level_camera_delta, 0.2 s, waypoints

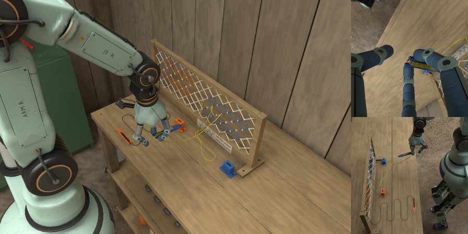R -71 685 665, 8 99 7, 73 -11 67, 30, tips 0 -36 147, 15 7 148, -15 7 148. Base. Camera 1742, -1 68 74, 100 1 0

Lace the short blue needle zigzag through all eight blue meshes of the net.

R551539525503500496485i493499498m507499498 B500500500
